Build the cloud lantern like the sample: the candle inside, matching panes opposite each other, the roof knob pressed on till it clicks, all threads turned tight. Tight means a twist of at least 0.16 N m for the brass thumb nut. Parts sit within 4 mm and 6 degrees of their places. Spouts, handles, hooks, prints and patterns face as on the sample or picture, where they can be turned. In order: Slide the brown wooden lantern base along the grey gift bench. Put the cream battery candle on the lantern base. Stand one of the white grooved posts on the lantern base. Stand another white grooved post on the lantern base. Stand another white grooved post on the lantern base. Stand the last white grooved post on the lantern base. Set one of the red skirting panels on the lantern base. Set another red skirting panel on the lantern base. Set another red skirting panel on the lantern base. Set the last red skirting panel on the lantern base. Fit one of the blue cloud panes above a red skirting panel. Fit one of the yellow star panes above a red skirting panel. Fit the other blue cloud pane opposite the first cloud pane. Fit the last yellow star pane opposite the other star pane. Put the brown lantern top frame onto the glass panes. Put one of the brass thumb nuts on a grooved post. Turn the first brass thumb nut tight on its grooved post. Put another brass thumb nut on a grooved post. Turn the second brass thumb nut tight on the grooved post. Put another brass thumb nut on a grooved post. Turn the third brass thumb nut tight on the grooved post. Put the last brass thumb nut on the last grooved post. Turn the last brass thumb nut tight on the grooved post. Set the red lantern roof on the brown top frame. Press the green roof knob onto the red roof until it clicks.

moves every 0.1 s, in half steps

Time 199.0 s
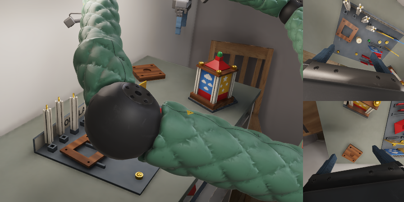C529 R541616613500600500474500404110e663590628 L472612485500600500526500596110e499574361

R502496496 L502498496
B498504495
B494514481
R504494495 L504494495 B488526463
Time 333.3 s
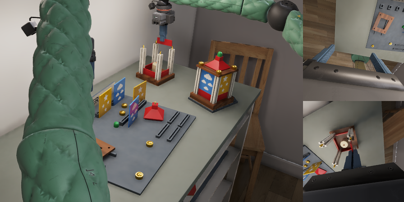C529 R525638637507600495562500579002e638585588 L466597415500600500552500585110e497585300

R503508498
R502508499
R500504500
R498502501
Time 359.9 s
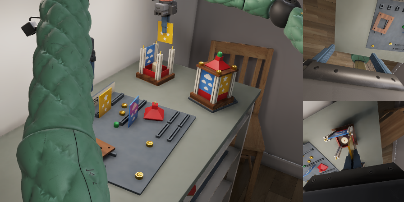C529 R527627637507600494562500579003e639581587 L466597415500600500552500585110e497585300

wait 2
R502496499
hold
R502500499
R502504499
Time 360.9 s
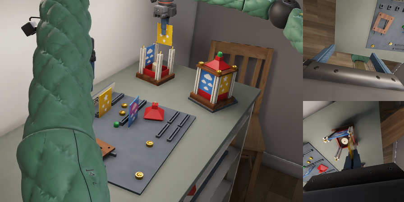C529 R526630636507600494562500579003e639582588 L466597415500600500552500585110e497585300

R503506498
R503506498
R502504499
R502504499
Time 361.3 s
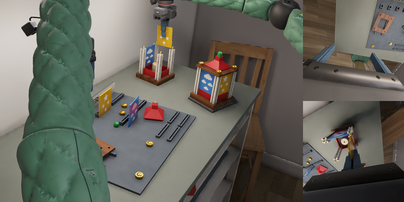C529 R526632636507600494562500579003e640583588 L466597415500600500552500585110e497585300

R502504499
R503504498501502502500
R503504498502502503500
R505506497506500506500e494502499
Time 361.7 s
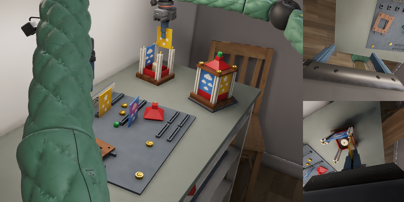C529 R526634636506600495562500578003e641584589 L466597415500600500552500585110e497585300

R505506497506500506500
R505504497504500507500
R504506495504500507500
R504504495503500505500
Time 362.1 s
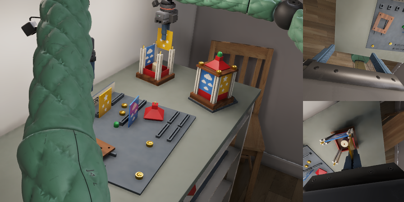C529 R527636636501600499562500578003e645583590 L466597415500600500552500585110e497586300

R503500498
hold
hold
R501504497
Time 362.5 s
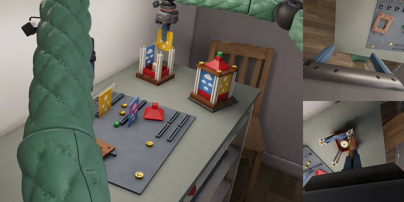C529 R527636636500600500562500578003e646584590 L466597415500600500552500585110e497586300

R502514499
R502528499
R503540498
R503552498500498500500
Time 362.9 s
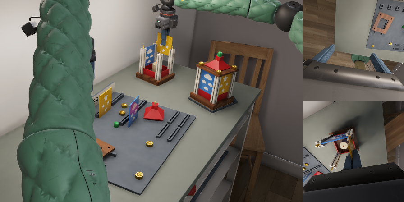C529 R527643636500600500562500578003e647586591 L466597415500600500552500585110e497586300

R503554501
R503544501
R503532498
R503522498
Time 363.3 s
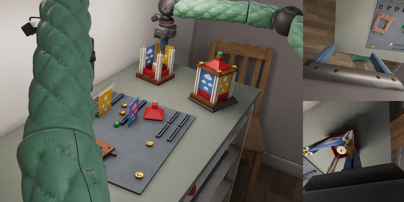C529 R527654636500600500561500579003e647591592 L466597415500600500552500585110e497586300

R503514498
hold
R502498499
hold
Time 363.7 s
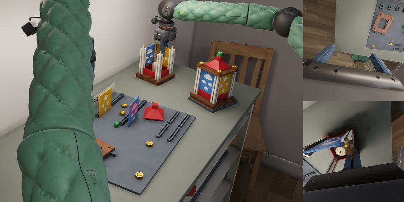C529 R527656636500600500562500579003e647592592 L466597415500600500552500585110e497586300

hold
R502498499500500500512
hold
hold
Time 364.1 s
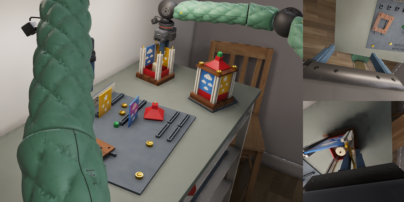C529 R527656636500600500562500579015e647592592 L466597415500600500552500585110e497586300

hold
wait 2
R503496498
hold
R502486499
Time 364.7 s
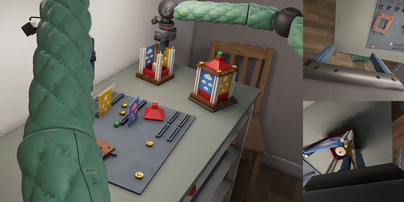C529 R527656636500600500562500579015e647592592 L466597415500600500552500585110e497586300

R502472499e478492493
R501448497501498502500e477482491
R502428496500496500500
R500412490500490500500
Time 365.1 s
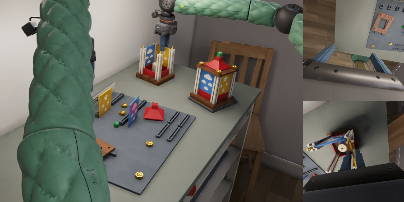C529 R527646636500600500560500580015e647587591 L466597415500600500552500585110e497586300

R497406481500482500507
R494416466500474500500
R490428449500466500500
R486446432500464500500e478478489
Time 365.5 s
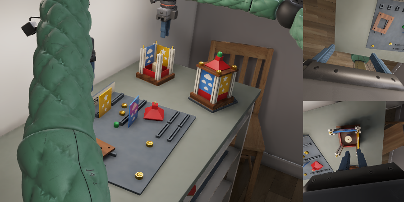C529 R526629629500600500544500590022e647581589 L466597415500600500552500585110e497586300

R482460420500462500500e478480489
R482474416500462500500
R481482414500462500500
R481488414500464500500
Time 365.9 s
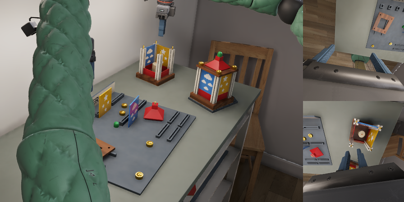C529 R521622611500600500517500599022e646577588 L466597415500600500552500585110e497585300

R479494412500464500500
R481500414499464498500e467500491
R481504411499464498500e464500490
R480506410498462501500e464500490
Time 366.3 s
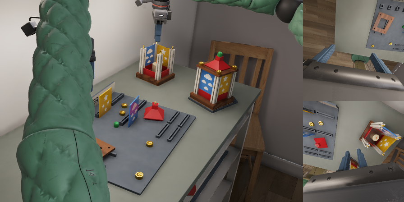C529 R516623592500600501489500599022e643576587 L466597415500600500552500585110e497585300

R481508411498462501500
R481510414500464500500
R481514414500464500500
R481516414498464501500
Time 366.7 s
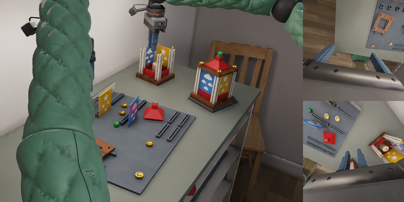C529 R511625573500600501462499592022e638576585 L465597415500600500552500585110e497585300

R482518416498462501500e455506487
R483520417500464500500
R482520416500464500500
R483524417498464501500
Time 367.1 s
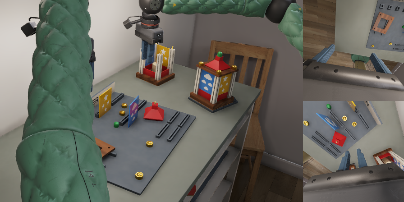C529 R507630554500600501437499578022e631576583 L465597414500600500552500585110e497586300

R482526420498464501500
R483530422499462498500e444514482
R481532419500462500500e442512479
R484538424500464500500e446518481
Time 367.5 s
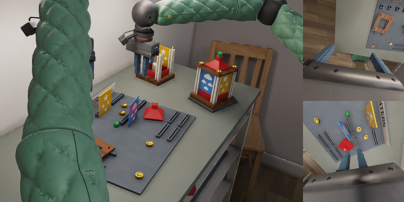C529 R502637536500600500418500557022e622578580 L465597415500600500552500585110e497585300

R486546430498464501500
R489548447498470501500
R495548465500478500500
R499538481500488500500
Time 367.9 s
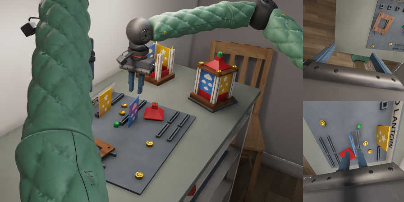C529 R499648524500600500407500537022e614583577 L465597415500600500552500585110e497585300

R502524492498494501500
hold
R503500501
hold
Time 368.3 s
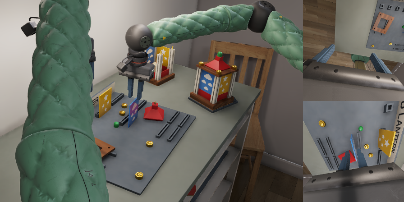C529 R499652523500600500406500534022e613585578 L466597415500600500552500585110e497585300

hold
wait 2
R504498502
R505498504
hold
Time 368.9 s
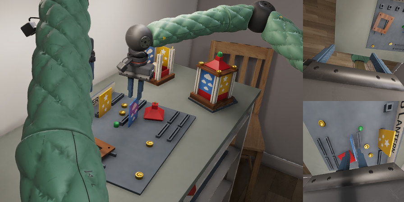C529 R499652523500600500406500535022e613585578 L465597415500600500552500585110e497585300

hold
hold
R503504501
R503514501
R503528501
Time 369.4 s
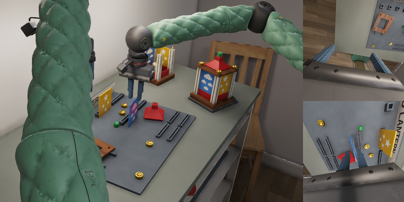C529 R499654523500600500406500535022e613586578 L465597414500600500552500585110e497585300

R503540501
R503546501e481524496
R503544501
R503530501
